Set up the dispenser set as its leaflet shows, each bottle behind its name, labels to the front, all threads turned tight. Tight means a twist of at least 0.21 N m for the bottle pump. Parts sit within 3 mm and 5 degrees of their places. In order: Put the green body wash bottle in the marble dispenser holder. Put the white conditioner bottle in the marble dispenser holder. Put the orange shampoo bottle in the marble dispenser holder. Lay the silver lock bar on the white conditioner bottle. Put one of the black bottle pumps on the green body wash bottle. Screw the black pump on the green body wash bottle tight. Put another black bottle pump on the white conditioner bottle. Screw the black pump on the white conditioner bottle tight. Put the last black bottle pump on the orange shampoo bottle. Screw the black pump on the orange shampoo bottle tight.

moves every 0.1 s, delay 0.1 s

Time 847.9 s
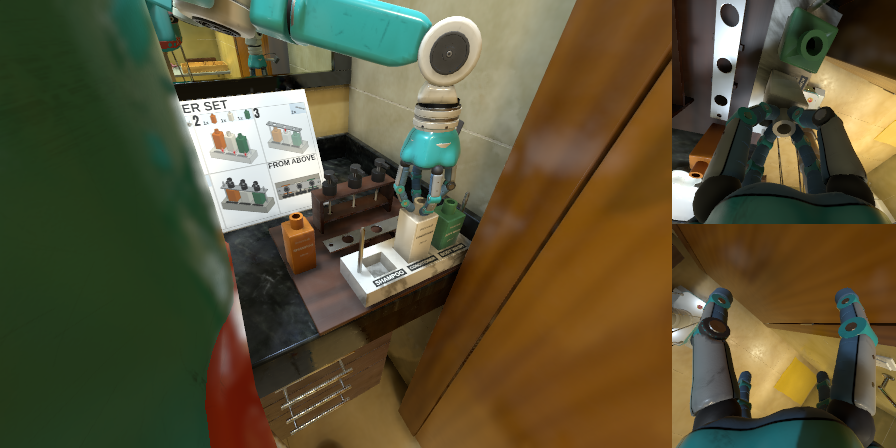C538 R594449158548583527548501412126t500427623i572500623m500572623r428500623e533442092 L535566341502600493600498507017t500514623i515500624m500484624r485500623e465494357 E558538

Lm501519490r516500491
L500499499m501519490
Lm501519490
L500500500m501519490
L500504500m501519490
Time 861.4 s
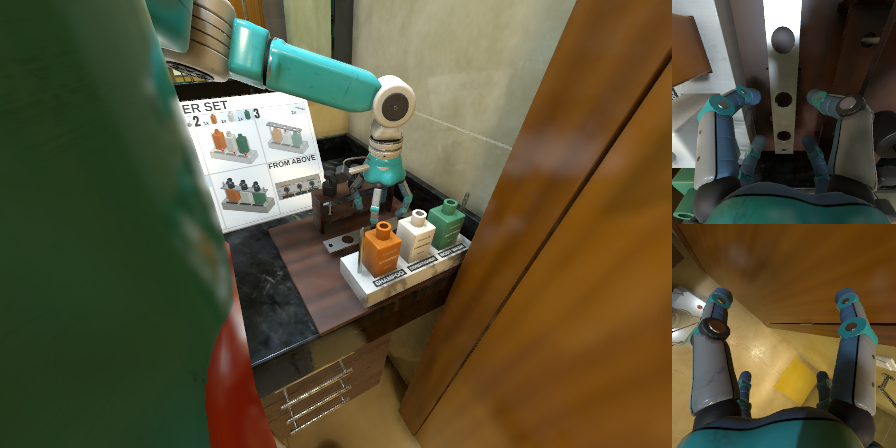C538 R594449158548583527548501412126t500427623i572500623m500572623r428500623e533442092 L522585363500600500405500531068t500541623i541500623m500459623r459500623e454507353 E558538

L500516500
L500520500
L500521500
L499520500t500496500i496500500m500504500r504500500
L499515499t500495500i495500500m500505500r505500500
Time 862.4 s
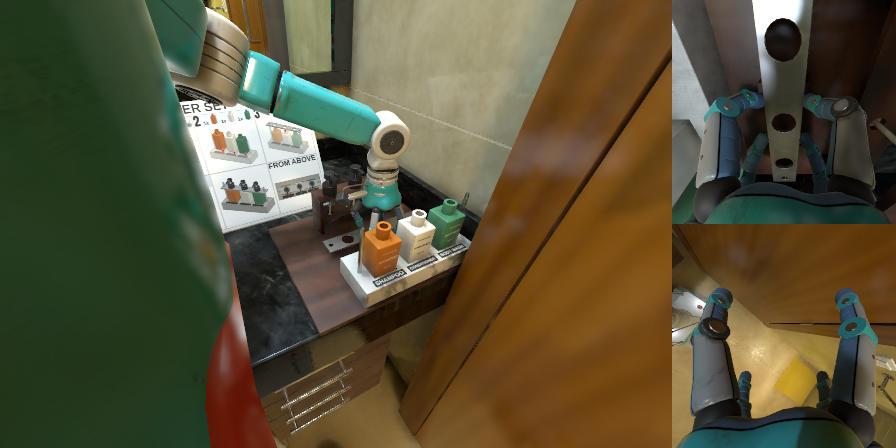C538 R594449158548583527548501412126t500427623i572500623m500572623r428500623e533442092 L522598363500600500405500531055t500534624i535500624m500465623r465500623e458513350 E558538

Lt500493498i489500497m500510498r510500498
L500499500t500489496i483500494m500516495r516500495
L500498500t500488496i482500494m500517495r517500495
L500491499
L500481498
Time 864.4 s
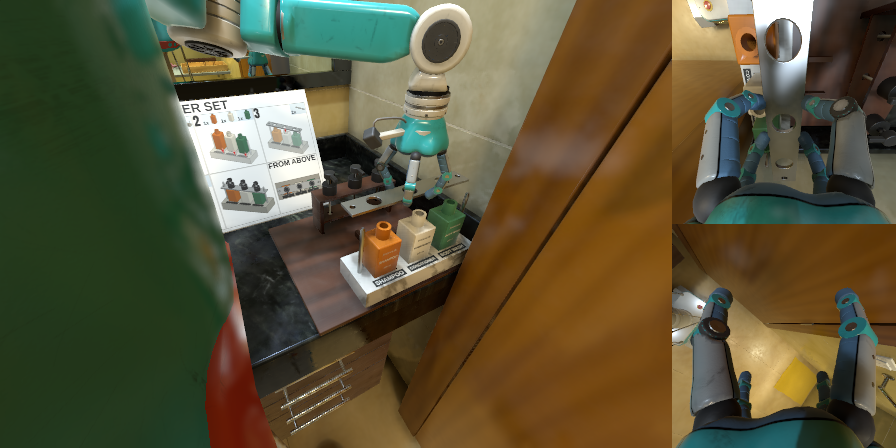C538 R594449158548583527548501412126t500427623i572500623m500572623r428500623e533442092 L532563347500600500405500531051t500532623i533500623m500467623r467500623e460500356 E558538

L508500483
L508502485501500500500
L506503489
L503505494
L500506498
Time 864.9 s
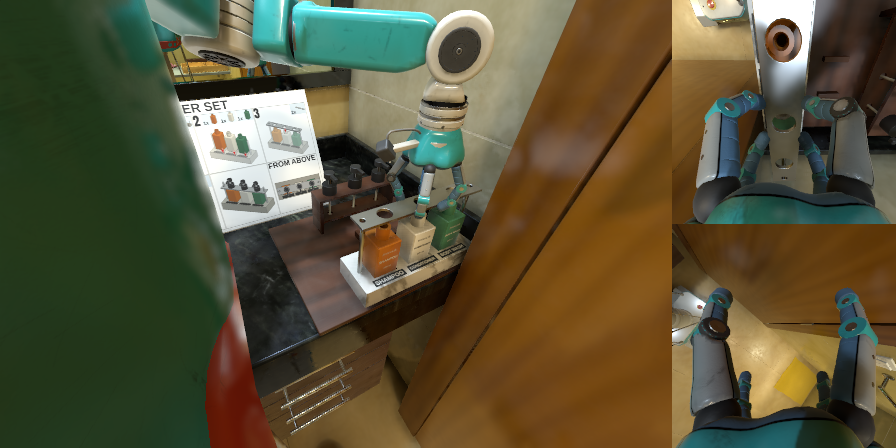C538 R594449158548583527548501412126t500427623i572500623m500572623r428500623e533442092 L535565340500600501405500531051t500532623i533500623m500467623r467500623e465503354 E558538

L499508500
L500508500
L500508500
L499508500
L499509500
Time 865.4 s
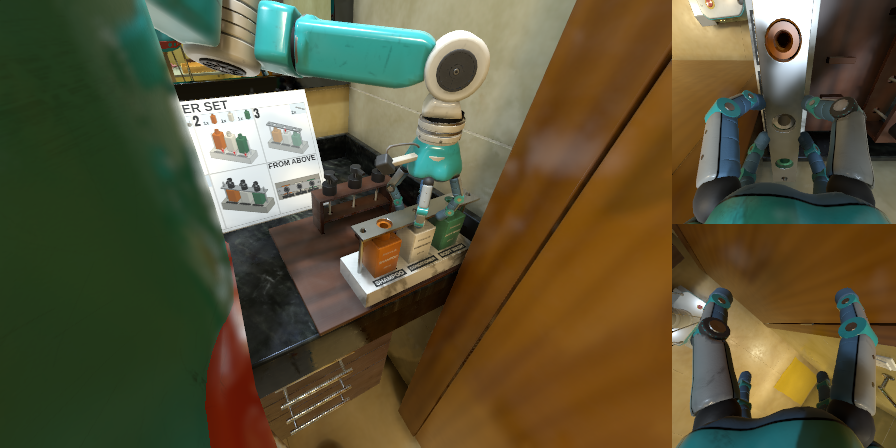C538 R594449158548583527548501412126t500427623i572500623m500572623r428500623e533442092 L535570341500600501405500531051t500532623i533500623m500467623r467500623e465505353 E558538

L500508500
L500505500
L500503500
hold
hold
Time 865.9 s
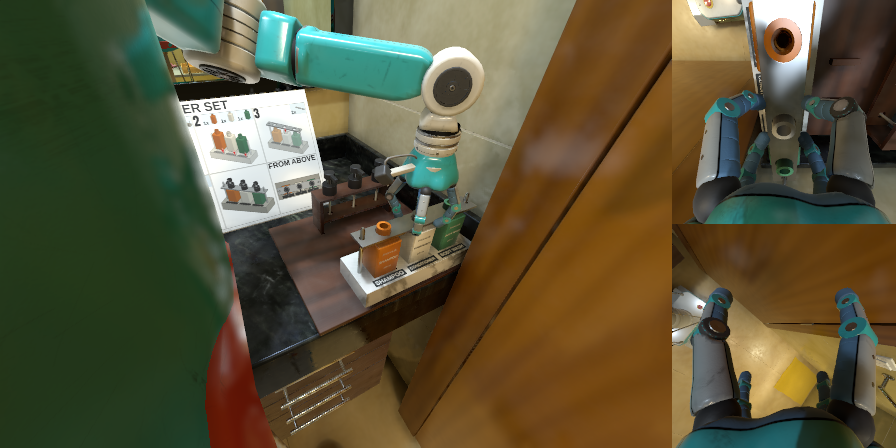C538 R594449158548583527548501412126t500427623i572500623m500572623r428500623e533442092 L535573341500600501405500531051t500532623i533500623m500467623r467500623e465507352 E558538

hold
L498500499t500487496i481500494m500519493r519500493
L496500498t500481493i473500490m500527489r527500489
L493500497t500480493i472500489m500528488r528500488
L490500495
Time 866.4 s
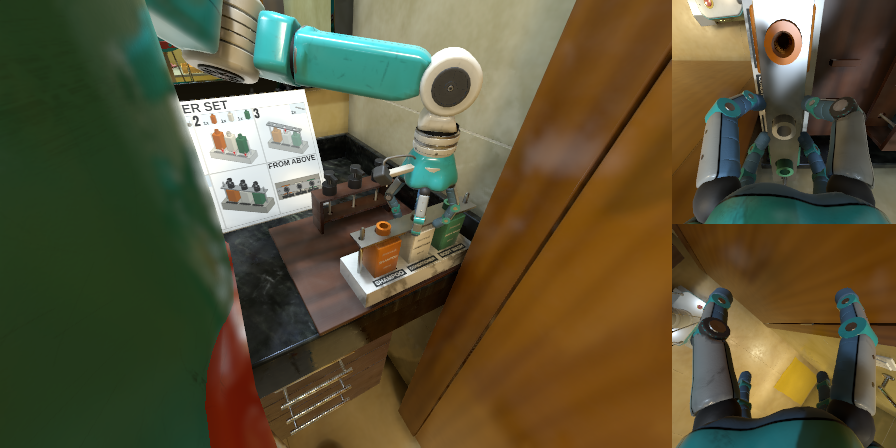C538 R594449158548583527548501412126t500427623i572500623m500572623r428500623e532442092 L534573340501600501405500531050t500532623i532500623m500468623r468500622e464507352 E558538

L486500493
L483500491
L481500490t500481492i472500488
L481500491
L484500492
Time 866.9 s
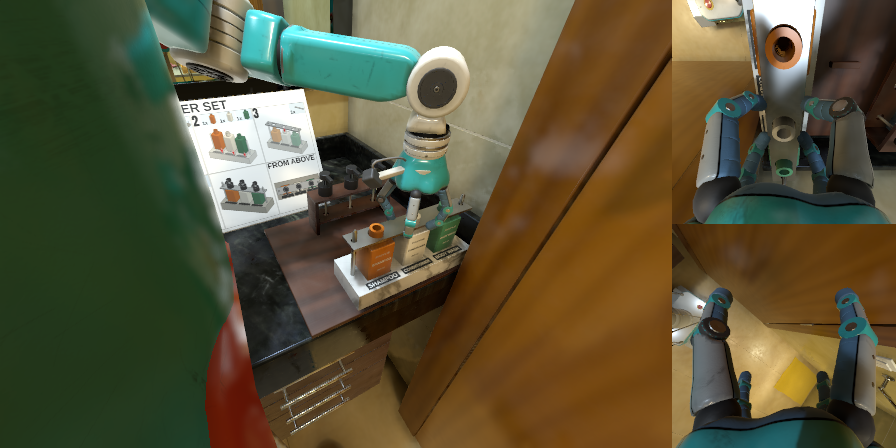C538 R594449158548583527548501412126t500427623i572500623m500572623r428500623e532442092 L530573338502600502405501531050t500531623i532500622m500468623r468500622e459507353 E558538

L487500494
hold
hold
hold
L489500495
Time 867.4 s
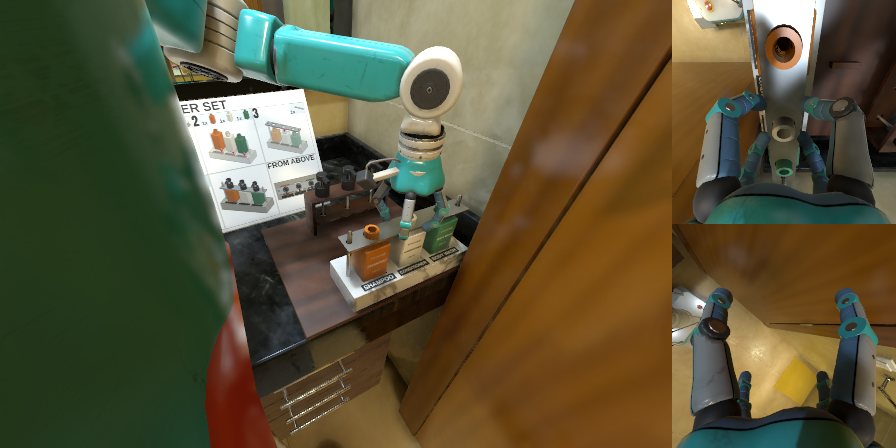C538 R594449158548583527548501412126t500427623i572500623m500572623r428500623e532442092 L529573337502600502405501531050t500531622i532500622m500468623r468500622e458506353 E558538

L487500494
L485500493
L483500492
L484500492
L486500494
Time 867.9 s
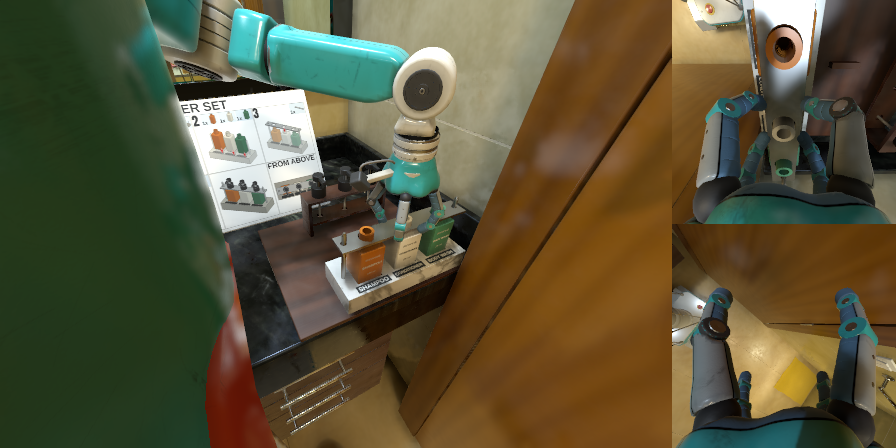C538 R594449158548583527548501412126t500427623i572500623m500572623r428500623e532442092 L526573336502600502405501532050t500531622i532500622m500468623r469500622e456506353 E558538

hold
L491500496
L493500497
L496500498
L497500499
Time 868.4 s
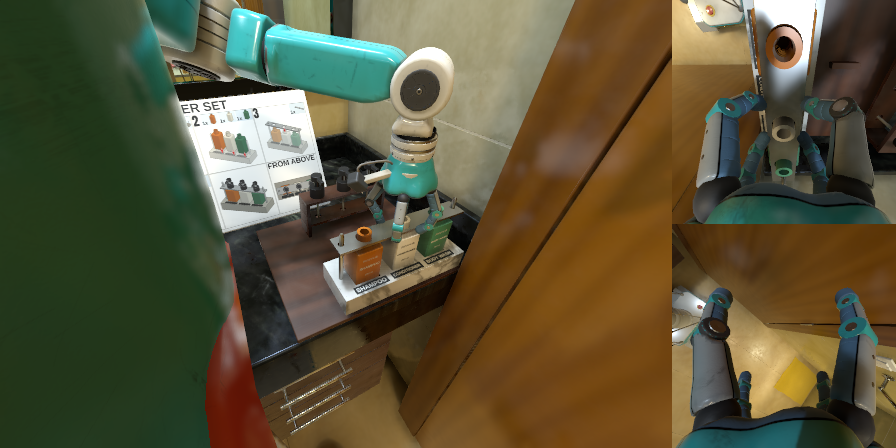C538 R594449158548583527548501412126t500427623i572500623m500572623r428500623e532442092 L527573336501600501405501532050t500531622i532500622m500468623r469500622e457506353 E558538

L498500499
hold
hold
hold
L498500500
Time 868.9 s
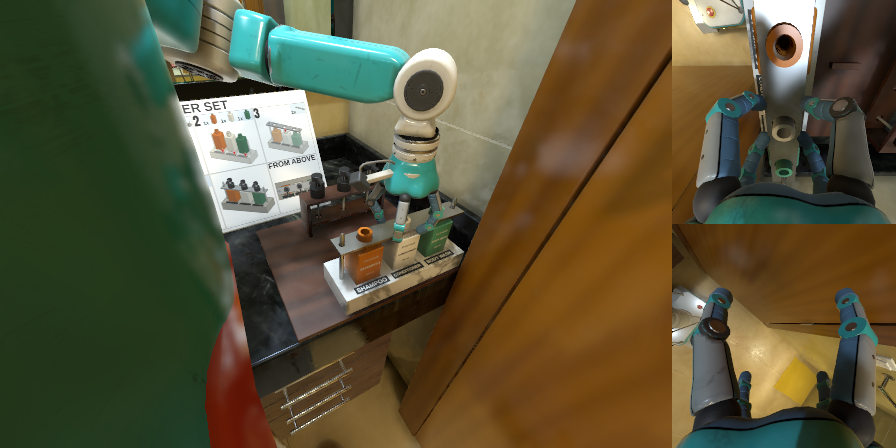C538 R594449158548583527548501412126t500427623i572500623m500572623r428500623e533442092 L527573336501600501405500531050t500531622i532500622m500468623r469500622e457506353 E558538

Lt500490497i485500496m500515496r514500496
Lt500501500i499500500m500501500r501500500
Lt500501500i501500500m500499500r499500500
Lt500502500i502500500m500498500r498500500
Lt500503500i504500500m500497500r497500500
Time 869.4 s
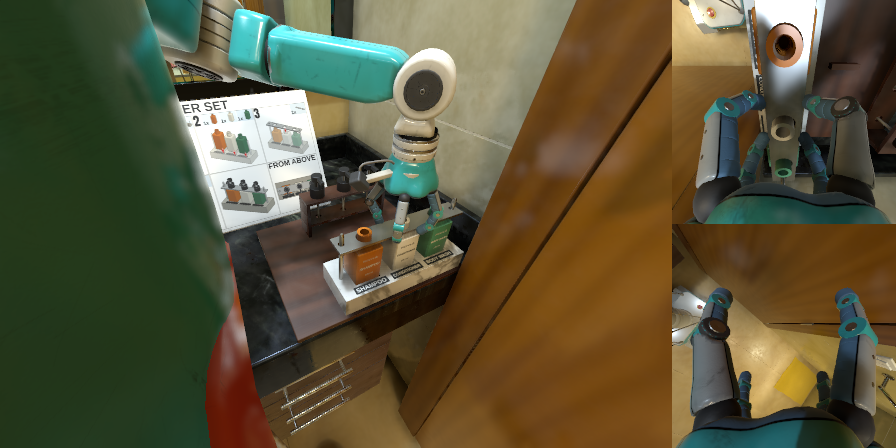C538 R594449158548583527548501412126t500427623i572500623m500572623r428500623e533442092 L526573336500600501405500531055t500534623i533500622m500466623r466500623e457506353 E558538

Lt500505500i506500501m500495500r495500500
Lt500505500i506500500m500494500r495500500
Li504500500m500494500
Lt500501500i502500500m500495500
Lm500499500
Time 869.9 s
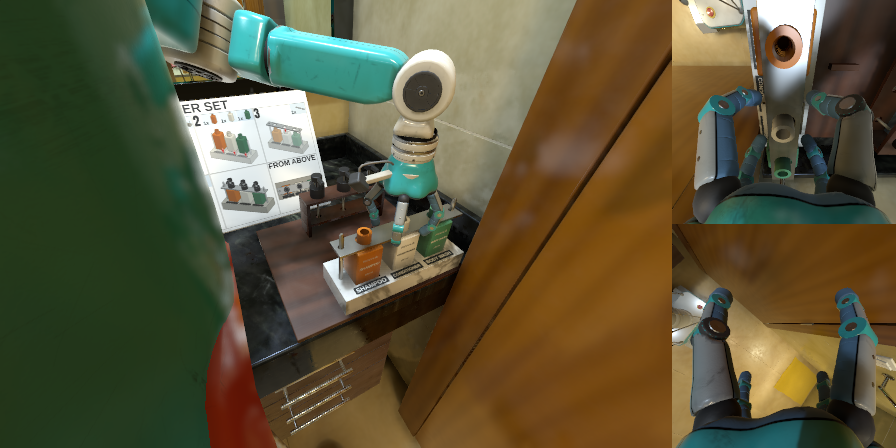C538 R594449158548583527548501412126t500427623i572500623m500572623r428500623e533442092 L526573336500600501405500531067t500540623i540500623m500459623r461500623e457507353 E558538

hold
hold
L500492500m500501500
L499484501t500496500i496500500m500504500r504500500
L497474510t500495500i495500500m500510500
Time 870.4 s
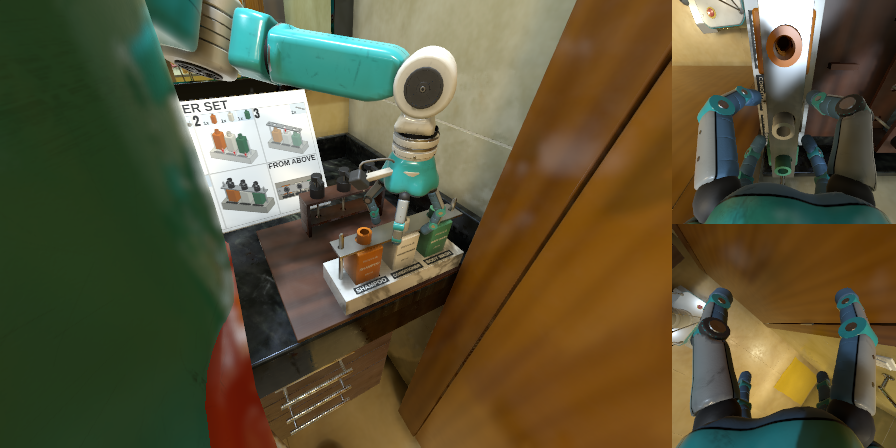C538 R594449158548583527548501412126t500427623i572500623m500572623r428500623e533442092 L526570336500600501405500531065t500539623i539500623m500460623r461500623e457505354 E558538

L495468521500499500500i495500500m500505500r505500500
L493471538t500495500i495500500m500505500r504500500
L490481552500499500500t500495500i495500500m500504500r505500500
L489491561500499500500i495500500r504500500
L488498564500499500500t500497499i495500499m500505499r505500499
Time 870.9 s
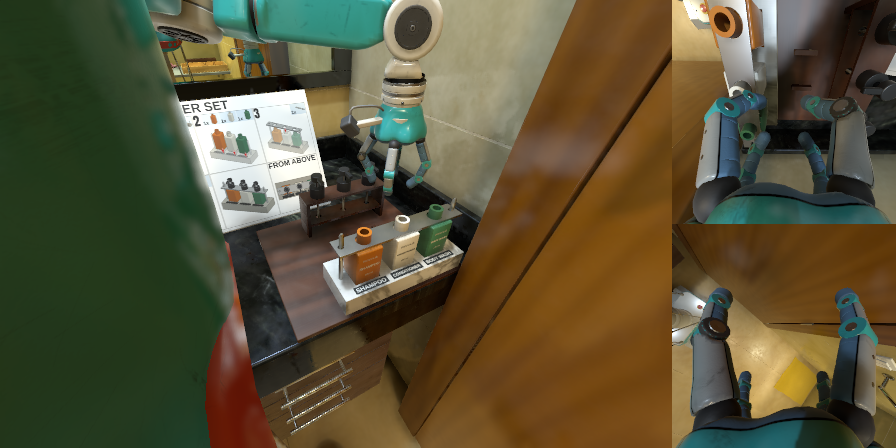C538 R594449158548583527548501412126t500427623i572500623m500572623r428500623e533442092 L522559358500600501404500529049t500531623i532500623m500469623r468500623e451495358 E558538

L488504562500499500500t500491497i487500496m500513496r513500496
L490506557500498500500t500498500i497500500m500503500r503500500
L492506543t500502501i503500501m500497501r498500501
L495505528
L497502514
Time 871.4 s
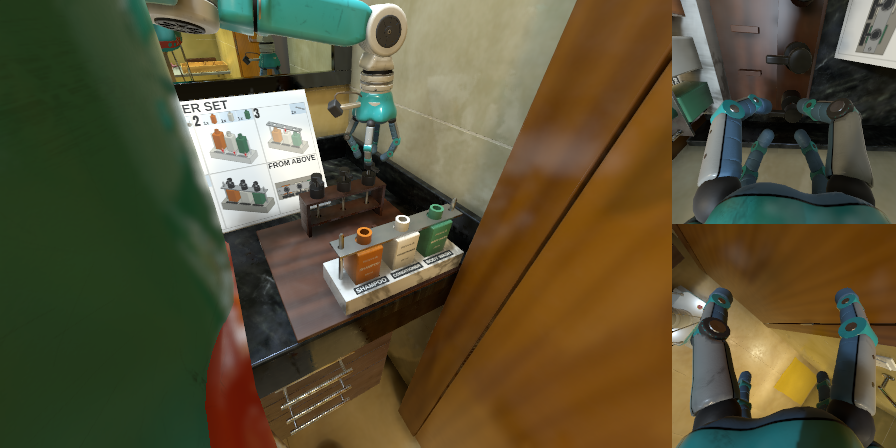C538 R594449158548583527548501412126t500427623i572500623m500572623r428500623e533442092 L517562384500600500404500527044t500529623i529500623m500472622r471500622e451494358 E558538

Lr498500501
hold
hold
L500503499501501500500
L500508499501502499500
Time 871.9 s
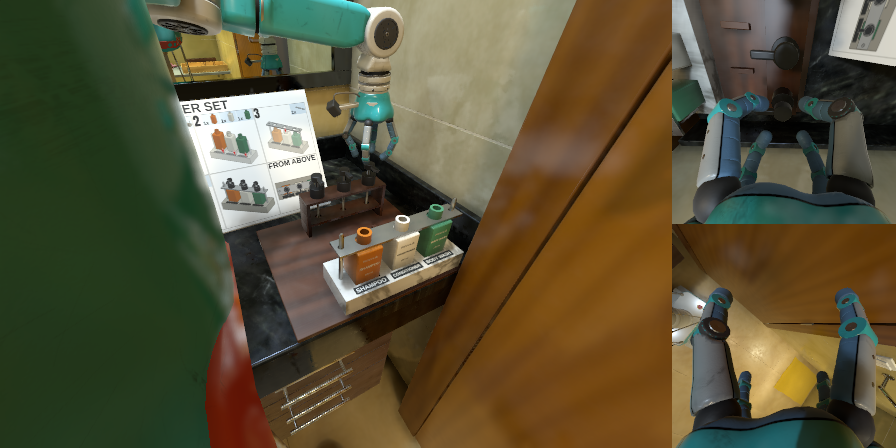C538 R594449158548583527548501412126t500427623i572500623m500572623r428500623e533442092 L517563385500600501404500528046t500530623i530500623m500470623r469500623e452494358 E558538

L500513499501502498500
L500517499501502498500
L500518499
L500516500t500497500i496500500m500503500r505500499
L500512500t500496500m500504500r505500499
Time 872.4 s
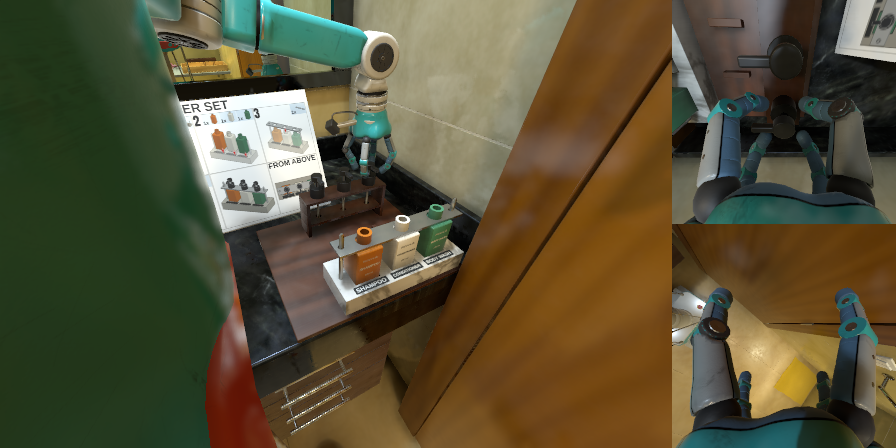C538 R594449158548583527548501412126t500427623i572500623m500572623r428500623e533442092 L517572385502600502405502530046t500530623i530500623m500470623r470500623e452499356 E558538

L500508500t500496500i496500500r505500500
Lt500496500i496500500m500504500r504500500
Lt500496500i496500500m500504500r504500500
Lt500496500i496500500m500504500r505500500
Lt500496500i496500500m500504500r504500500
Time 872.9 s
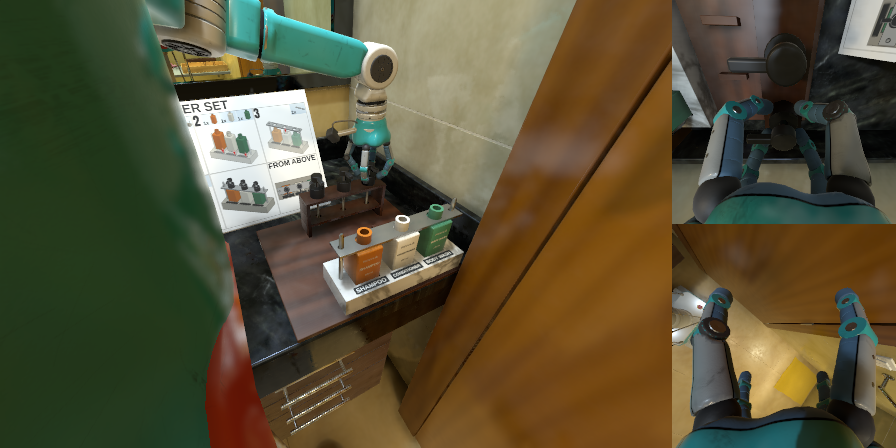C538 R594449158548583527548501412126t500427623i572500623m500572623r428500623e533442092 L517574385502600502405502530033t500523623i524500623m500476623r477500623e453500356 E558538

Lt500496500i496500500m500504500r504500500
Lt500496500i495500500m500502500r502500500
Lt500498499i497500499m500503499r504500499
L499493500t500494497i491500496m500510496r510500496
L499486499t500490495i485500492m500516492r516500492
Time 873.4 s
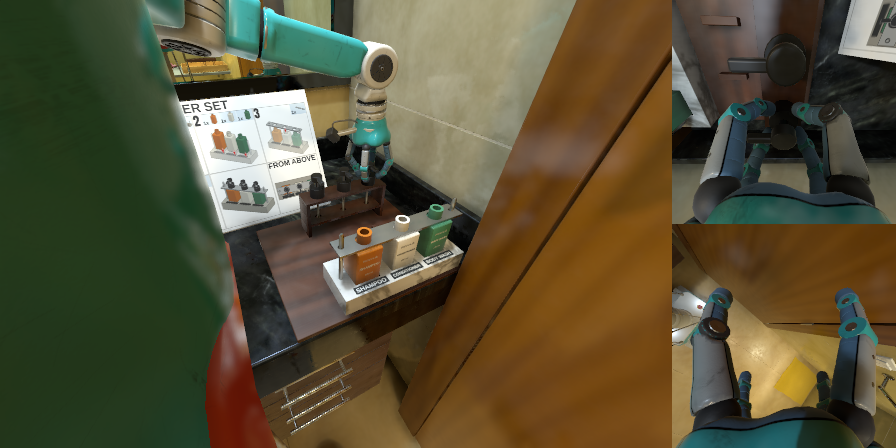C538 R594449158548583527548501412126t500427623i572500623m500572623r428500623e533442092 L517573385502600502405502530029t500520623i521500623m500478623r479500623e452499356 E558538

L499474499i484500492m500516492r517500492e495484505
L499464498i485500493
L498458499m500514494r515500493
L498456498
L500452498t500496498i491500496m500506498r507500497
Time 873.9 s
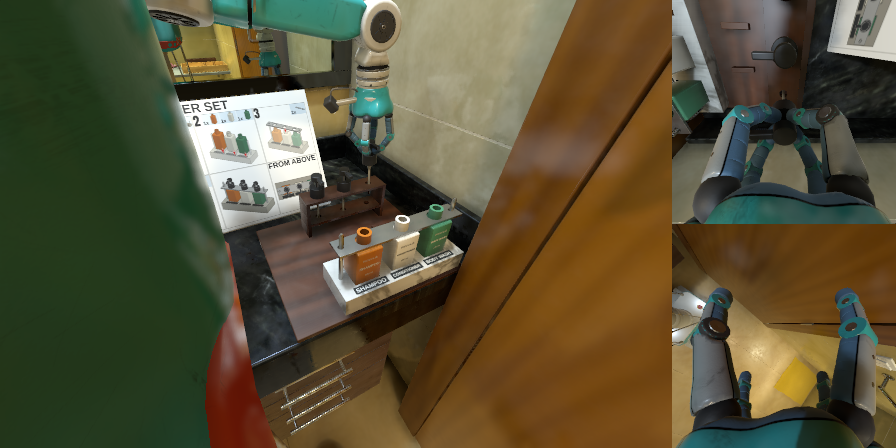C538 R594449158548583527548501412126t500427623i572500623m500572623r428500623e533442092 L517555385502600503405502530010t500512619i510500618m500489618r489500619e449489359 E558538

L502451496t500496499i495500499m500504499r505500499
L508458487499496500500
L514469477499492500500t500495499i495500498m500505499r506500498
L523482465499488500500t500495498i494500497m500506498r507501497
L530493457498485501500i493501497r507501497
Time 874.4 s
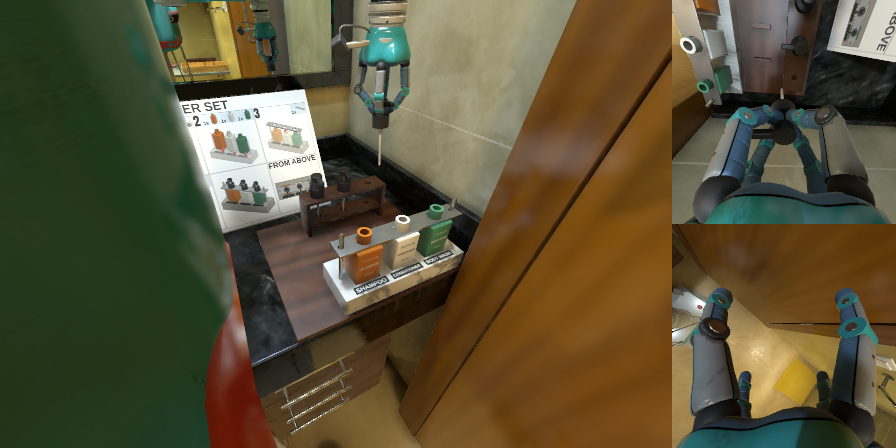C538 R594449158548583527548501412126t500427623i572500623m500572623r428500623e533442092 L523537375502600502402502520009t500512620i510500619m500489619r489500620e451483360 E558538

L533499452498484501500r507501497
L534501451499484501500i493501496m500506497r507501497
L532505453499484501500i493501496r507501497
L529507457499485500500
L521507468499488500500
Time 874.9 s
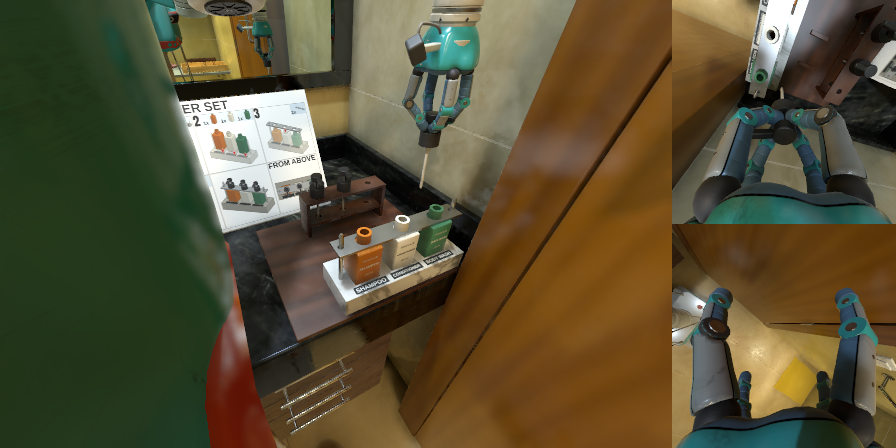C538 R594449158548583527548501412126t500427623i572500623m500572623r428500623e533442092 L540538351500600501400500491009t500512620i509500619m500489619r490500620e469491357 E558538

L513505479499492500500i493501496r506501497
L506502490i493501496r506501497
Li493501496r506501497
Li493501496r506501497
Li493501496r506502497
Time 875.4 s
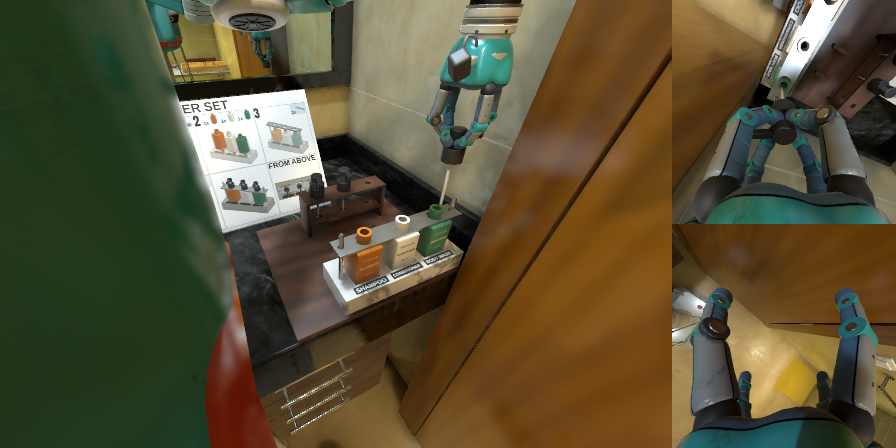C538 R594449158548583527548501412126t500427623i572500623m500572623r428500623e533442092 L544540345500600500401500484009t500512620i509500619m500489619r490500620e473493356 E558538

Li493502496r506502497
L499500499501500501500i493502496r506502497
L499502499502500502500i493502496r506502497
L500506498502500502500i493502495r506502497e504499499
L500511499501500502500i493502495r506502497
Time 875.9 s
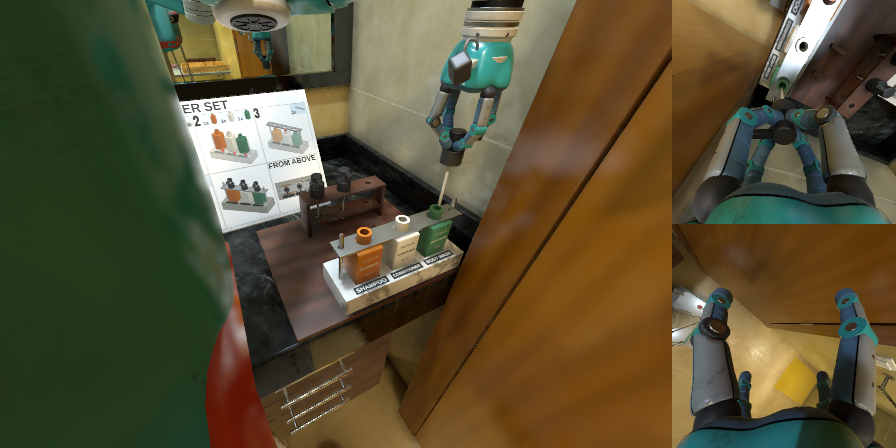C538 R594449158548583527548501412126t500427623i572500623m500572623r428500623e533442092 L544542345498600502401498484009t500512620i509500619m500489619r490500620e474493356 E558538

L499517500i493502495r506502497
L499523500i493502496r506502497
L500525500i493502496r506502497
L500524499i493502496r505502497
L499518500i493502496r505503498
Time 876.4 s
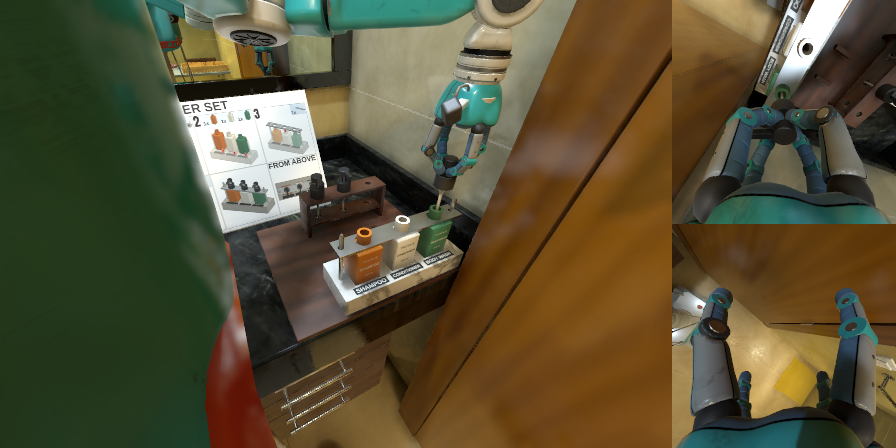C538 R594449158548583527548501412126t500427623i572500623m500572623r428500623e532442092 L544554345497600502401497484009t500512620i510500619m500489619r490500620e474498354 E558538

L499511500i492502496r505503498
L500505500i492503496r505503498
Li492503496r505503498
Lt500495497i492503495r505503497
Li492503495r505503497
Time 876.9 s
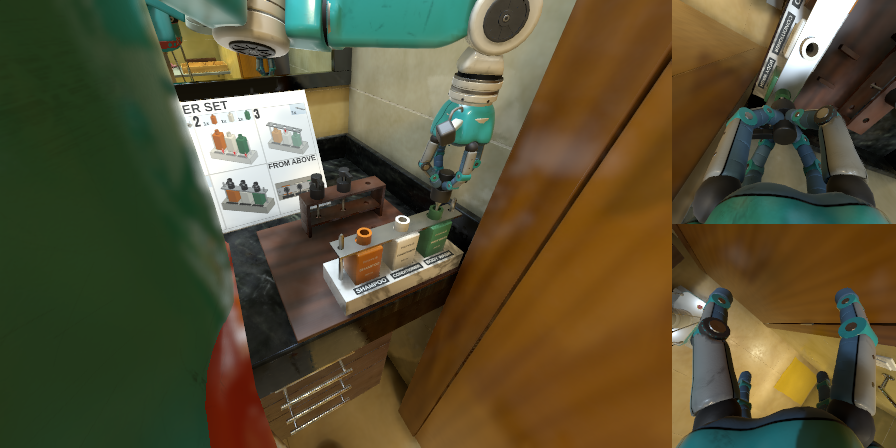C538 R594449158548583527548501412126t500427623i572500623m500572623r428500623e532442092 L544557345497600502401497484008t500512620i509500619m500489619r489500620e474500353 E558538

Li492503495r505503497
Li493503496r505503498
L499498500t500495498i493503496r505503498
Li492503495r505503498
Li492503495r505503498
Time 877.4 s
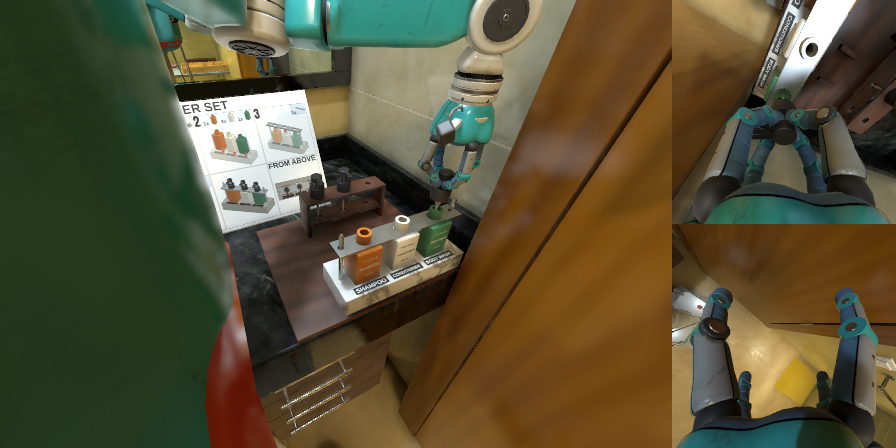C538 R594449158548583527548501412126t500427623i572500623m500572623r428500623e532442092 L544557345497600502401497484008t500511620i509500619m500489619r489500620e474500354 E558538

Li492503495r505503498
Li492503495r505503498
Li492503495r505503498
L499501499502500499500i492503495r505503498
L498506497505500498500i492503495r505503498
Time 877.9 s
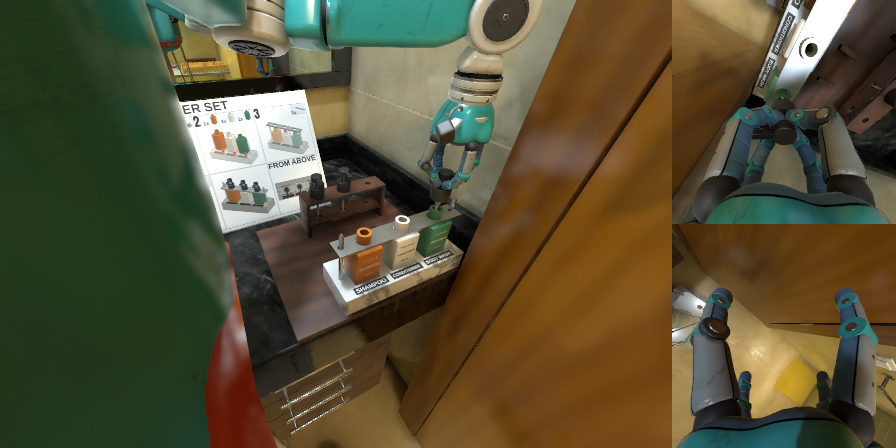C538 R594449158548583527548501412126t500427623i572500623m500572623r428500623e532442092 L544558345497600503401498484008t500511620i509500619m500489619r489500620e474500354 E558538

L497510495507501497500t500495497i492503495r505503498
L497511495507501496500i492503495r505503498
L498509496505500496500i492503495r505503498
L499507498i492503495r505504498
L500504500i492503495r505504498
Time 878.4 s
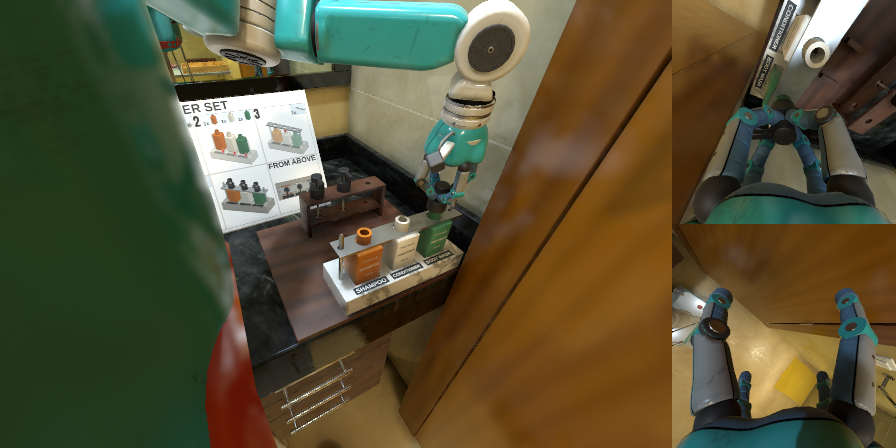C538 R594449158548583527548501412126t500427623i572500623m500572623r428500623e533442092 L543563343503599513401505485008t500511620i509500619m500489619r489500620e472503353 E558538

L501501502i492503495r505504498
L502501503i492503495r505504498
L502501504t500496498i492503495r505504498
L502501504499500502500t500496499i492503495r505504498
L502501504496500504500i492503495r505504498
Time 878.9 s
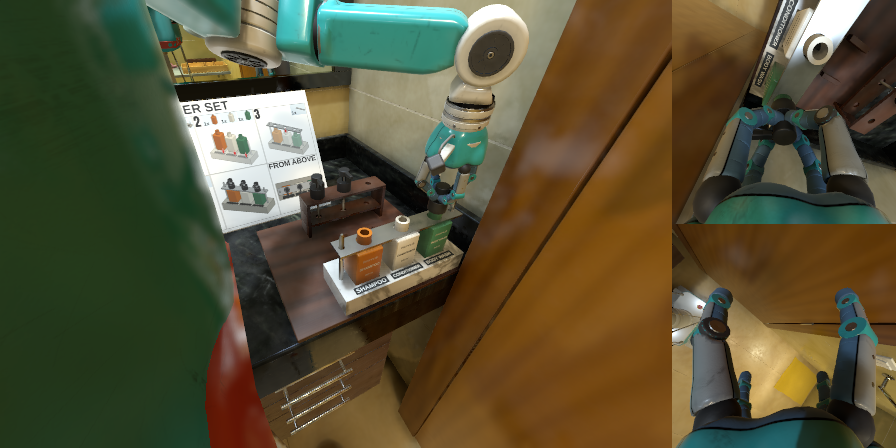C538 R594449158548583527548501412126t500427623i572500623m500572623r428500623e533442092 L544564345501599512401503485008t500511619i509500619m500489619r489500620e473503353 E558538

L502499504493500505500i492503495r505504498
L502499503492500505500i492503495r505504497
L501499501494500503500i492503495r505504497
L500501500i492503495r505504497
L499504499500500501500i492503495r505504498
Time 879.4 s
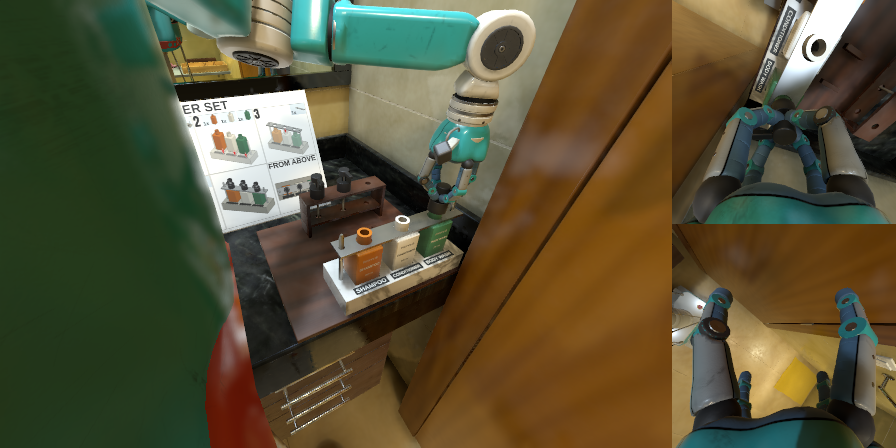C538 R594449158548583527548501412126t500427623i572500623m500572623r428500623e532442092 L545564345495600501401495485008t500511620i509500619m500489619r489500620e476503352 E558538

L498506498i492503495r505504498
L498505498i492503495r505504498
Li492503495r505504498
Li492503495r505504498
Li492503495r505504498
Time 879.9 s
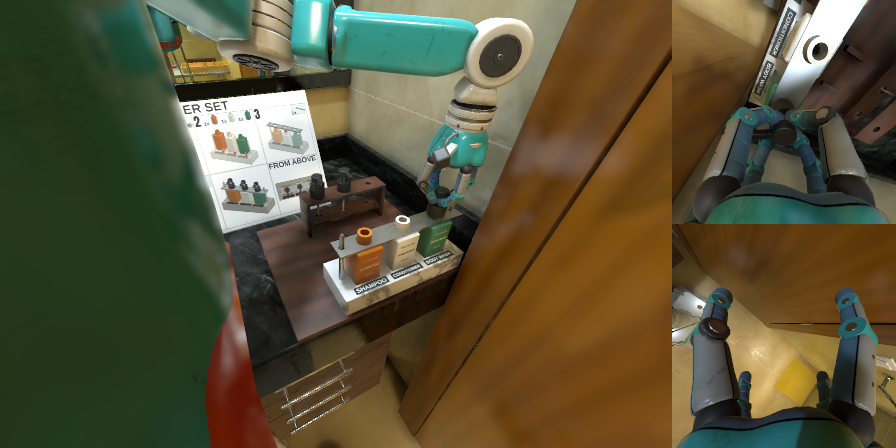C538 R594449158548583527548501412126t500427623i572500623m500572623r428500623e533442092 L544566345494600502401495485008t500511620i509500619m500489619r489500620e476503352 E558538

Li492504495r505504498
L499503500500505500500i492504495r505504498
L499503500500513500500i491504495r505504498
L499503499500524500500i492504495r505504498
L499503499500537501500i492504494r505504498
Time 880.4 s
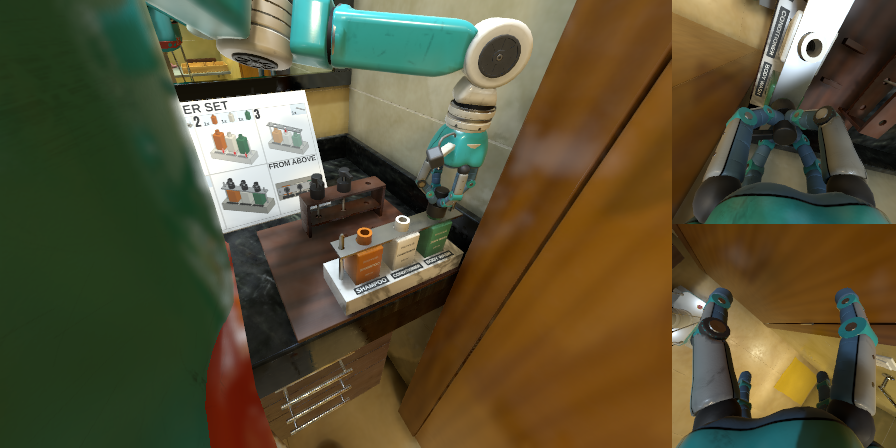C538 R594449158548583527548501412126t500427623i572500623m500572623r428500623e533442092 L544566345495600503400495503007t500511620i509500619m500489619r489500620e476503352 E558538

L499503500500546501500i492504494r505504498
L499503500500549501500i492504495r505504498
L499503499500550501500i492504495r505504498
L499503500500550501500i492504495r505504498
L499503500501550501500i492504495r505504498e498491504
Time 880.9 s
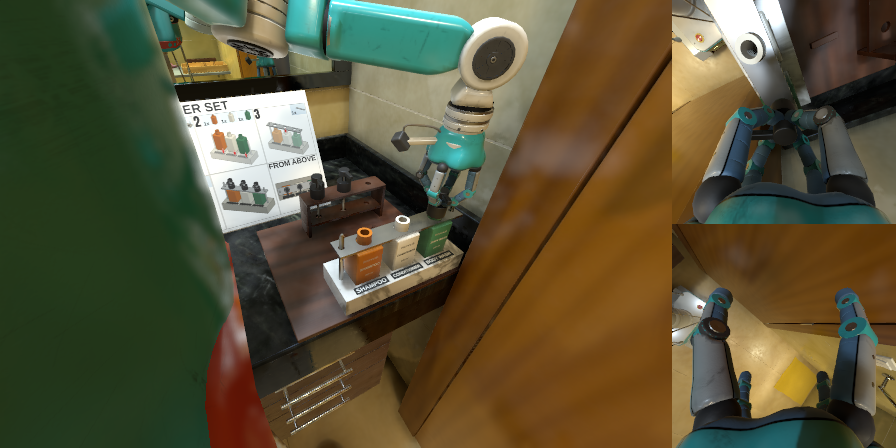C538 R594449158548583527548501412126t500427623i572500623m500572623r428500623e533442092 L544566345499600505438495579007t500511620i509500618m500490619r489500620e475499354 E558538

L499503500501550501500i492504495r505504498
L499503500501550501500i492504495r505504498
L499503500500549501500i492504495m500505498r504504499
L499502500500543501500i492504495r504504499
L499502500501532500500i492504495r504504499
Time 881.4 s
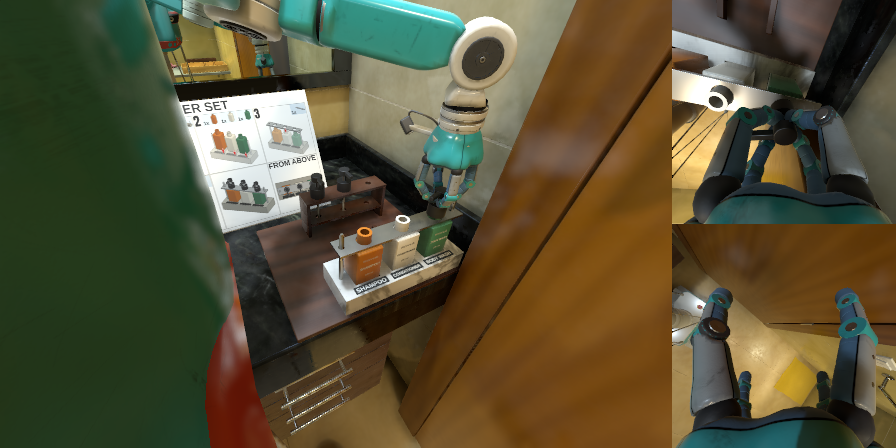C538 R594449158548583527548501412126t500427623i572500623m500572623r428500623e533442092 L544566345503600504520495598007t500511620i509500618m500490619r489500620e473494356 E558538

L499503499501520500500t500496498i492504495r504504499
Li492504495r504504499
Li492504495r504504499
Li492504495r504504499
Li492504495r504504499
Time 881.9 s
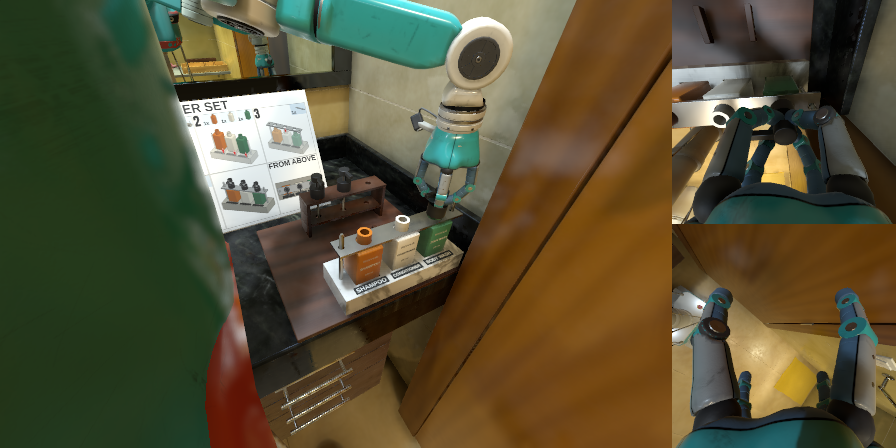C538 R594449158548583527548501412126t500427623i572500623m500572623r428500623e533442092 L544566345504600504536495593008t500511620i509500618m500490619r489500620e473494356 E558538

Lt500498499i496502498m500503499r502502500
Lt500499500i499500500m500501500r501500500
Lt500502500i501500500m500498500r498500500
Lt500503500i503500500m500497500r497500500
Lt500504501i504500500m500495501r495500501
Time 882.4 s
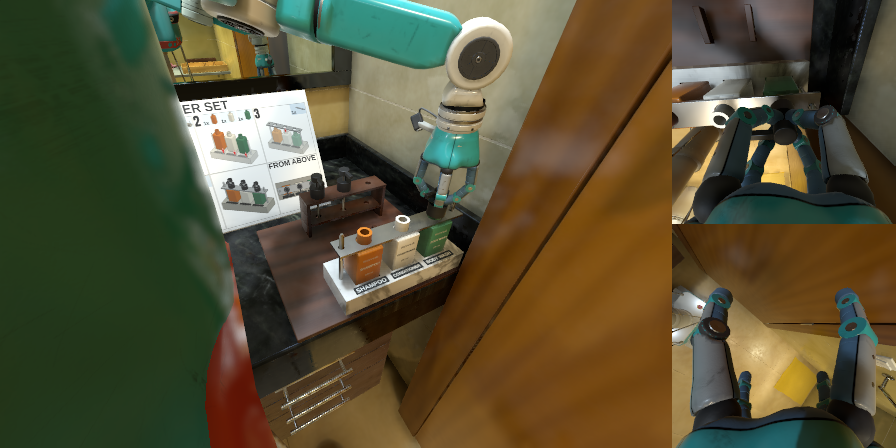C538 R594449158548583527548501412126t500427623i572500623m500572623r428500623e533442092 L544566345504600504536494593009t500512619i510500618m500489618r489500619e473494356 E558538

Lt500511502i511500502m500489502r488500502
Lt500517503i518500504m500482504r482500504
Lt500519504i521500505m500479505r480500504
Lt500509502i521500505m500478505r482500504
Lt500501501i514500503m500479505r495500501
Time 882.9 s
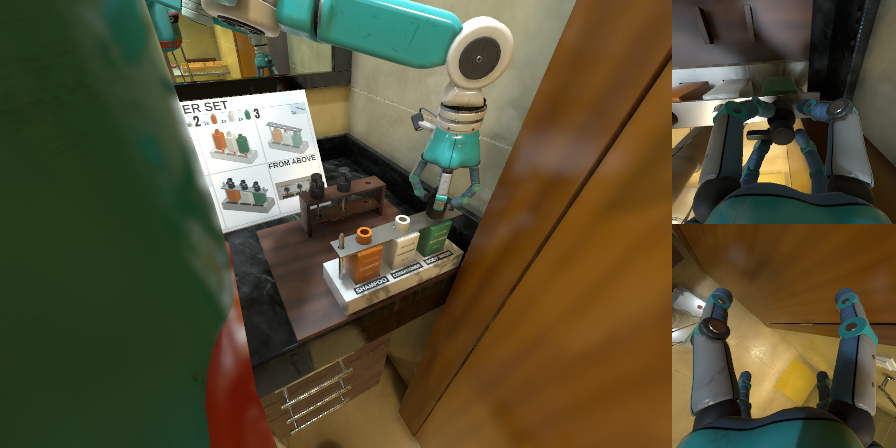C538 R594449158548583527548501412126t500427623i572500623m500572623r428500623e533442092 L544566345504600504536494593038t500530623i530500623m500479619r470500623e473494356 E558538

L498503499i500500501m500479505r501500500
Li495500500m500478506r504500500
Lm500478506
Lm500494502
Li498500500m500510499
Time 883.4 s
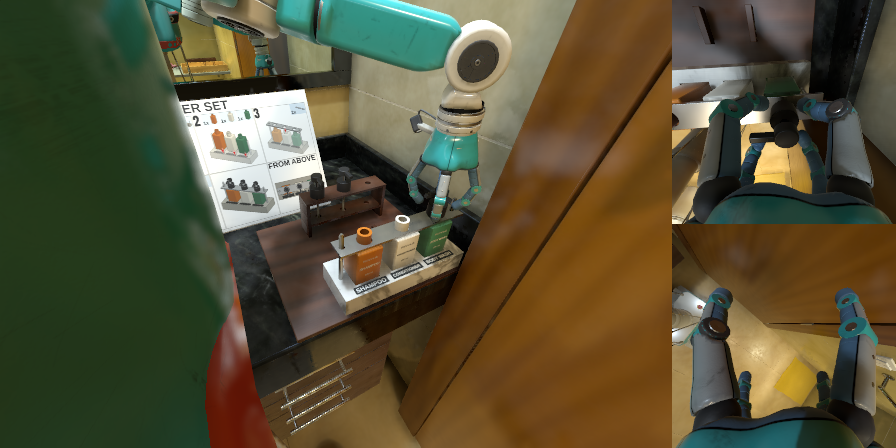C538 R594449158548583527548501412126t500427623i572500623m500572623r428500623e533442092 L544567345504600504536495593057t500528623i530500624m500458625r471500623e473494356 E558538

Lm500513498
hold
L500498500m500505499
hold
L500497500
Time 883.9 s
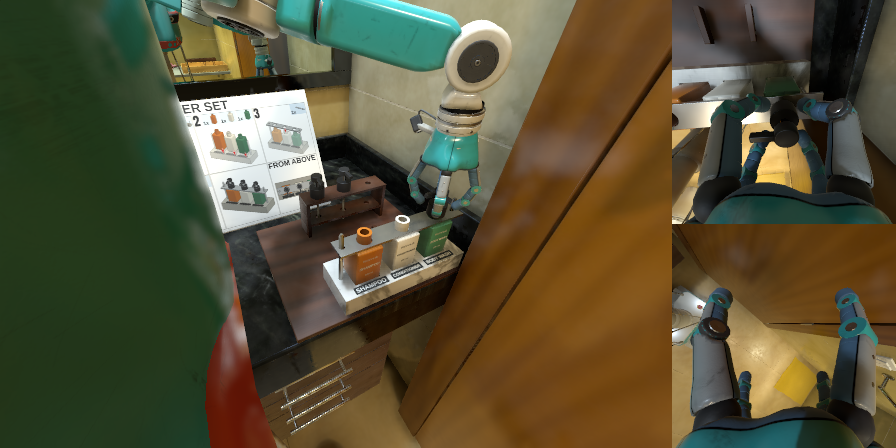C538 R594449158548583527548501412126t500427623i572500623m500572623r428500623e533442092 L544567345504600504536495593044t500528623i529500624m500470623r471500623e473494356 E558538

L500492500499500501500
L500485500498500502500
L501480500497494502500
L501480499497483502500
L501484500498469502500
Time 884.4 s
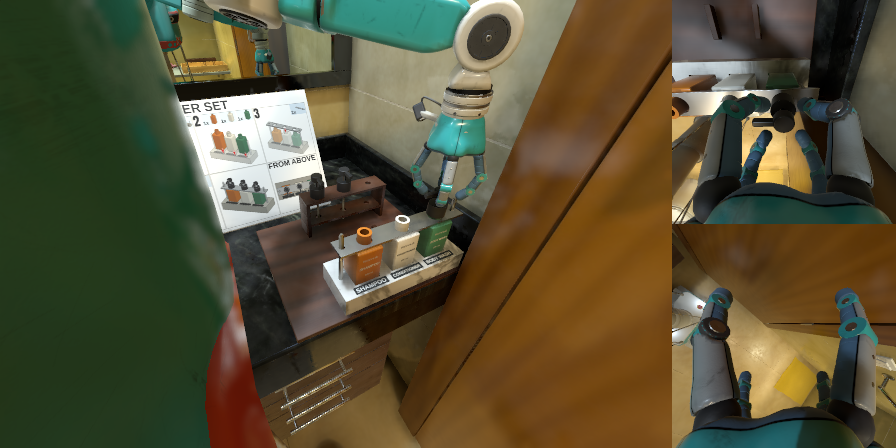C538 R594449158548583527548501412126t500427623i572500623m500572623r428500623e533442092 L544559345501600501526499597044t500528623i528500624m500471623r471500623e474491356 E558538

L500492500498457501500
L500496499499449499500
L499498500499446500500e498502500
L500498500499446500500
L500498500500446500500
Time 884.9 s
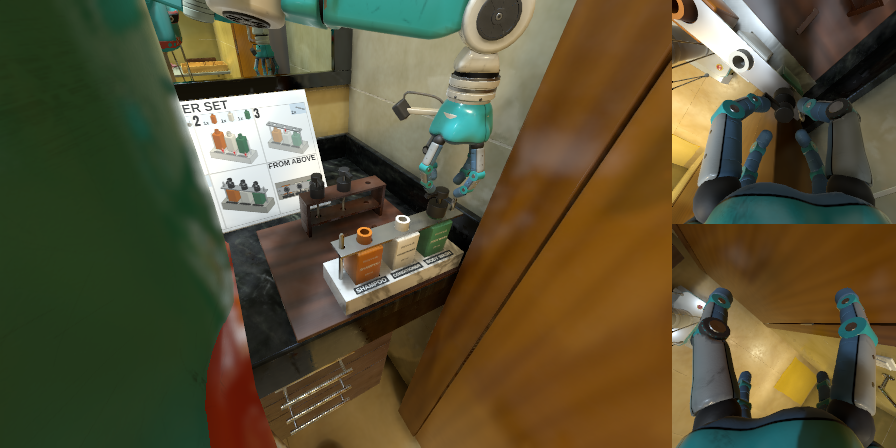C538 R594449158548583527548501412126t500427623i572500623m500572623r428500623e533442092 L545557345500600500440500580044t500528623i528500624m500471623r471500623e474492356 E558538

L499499499500453500500
L499498500500465499500
L500499500500479499500
L500499500500491500500
hold
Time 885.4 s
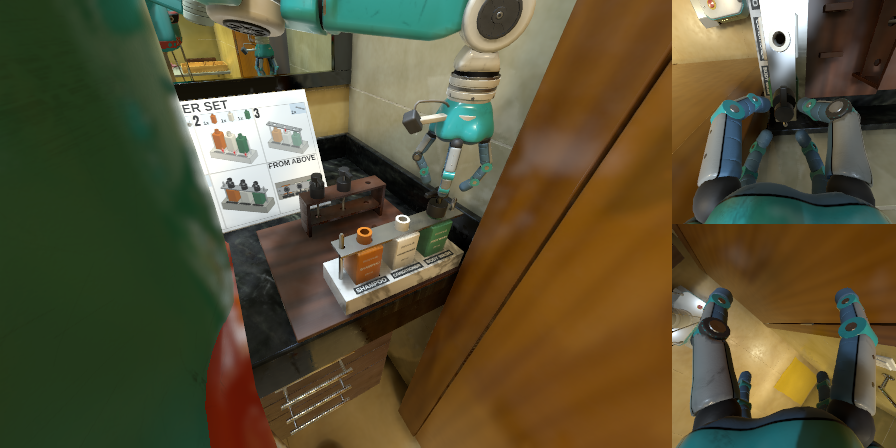C538 R594449158548583527548501412126t500427623i572500623m500572623r428500623e533442092 L544557345500600500407500536044t500528623i528500624m500471623r471500623e474494355 E558538

hold
hold
L499501499
L499505500
L499511500
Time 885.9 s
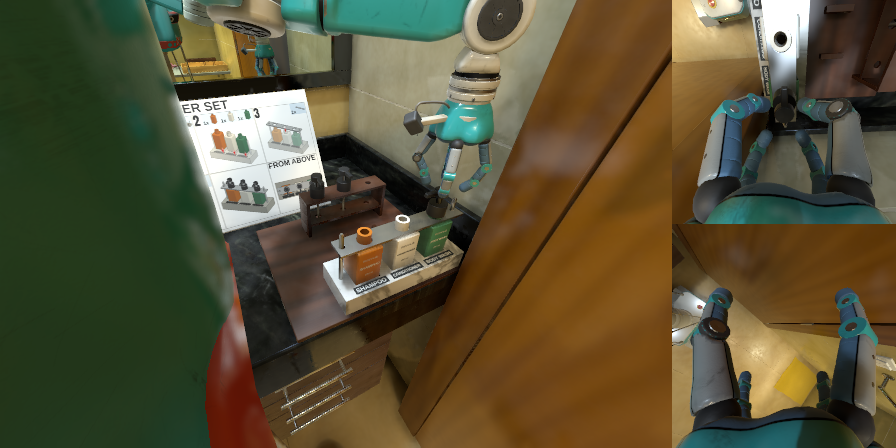C538 R594449158548583527548501412126t500427623i572500623m500572623r428500623e533442092 L544558345500600500407500537044t500528623i528500624m500471623r471500623e474495355 E558538

L500515500
L499517500
L499516500t500496500i495500500m500504500r504500500
L500512500t500495500i494500500m500505500r505500500
L500508500t500495500i494500500m500505500r505500500
